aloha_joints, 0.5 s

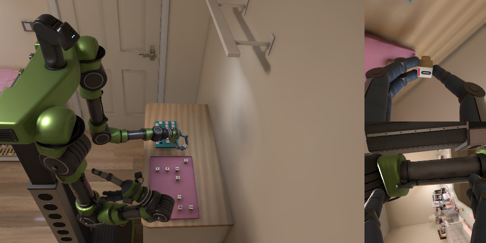R joints 17 0 129 0 108 0, 176 -250 582, -95 29 -11, 10 -4 -99, 126, tips 0 -75 146, 12 74 147, -12 74 147. L joints 20 -6 82 85 -1 121, 572 356 96, 66 -7 -75, 64 58 50, 17, tips 0 17 144, 12 -17 146, -12 -17 146. Torso joints 785. Base. Camera 348 -781 1410, 12 71 -69, 99 -7 10
[0.354, -0.111, 1.431, 1.482, -0.021, 2.114, 0.13, 0.000, 0.017, 0.144, 0.012, -0.017, 0.146, -0.012, -0.017, 0.146, 0.301, -0.001, 2.246, 0.000, 1.879, 0.004, 1.00, 0.000, -0.075, 0.146, 0.012, 0.074, 0.147, -0.012, 0.074, 0.147, 0.785, 0.000, 0.000, 0.000]

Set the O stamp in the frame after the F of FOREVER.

[0.768, -0.005, 1.411, 1.131, -0.647, 2.047, 0.02, 0.000, 0.006, 0.140, 0.012, -0.008, 0.143, -0.012, -0.007, 0.143, 0.301, -0.001, 2.246, 0.000, 1.879, 0.004, 1.00, 0.000, -0.075, 0.146, 0.012, 0.074, 0.147, -0.012, 0.074, 0.147, 0.785, 0.000, 0.000, 0.000]
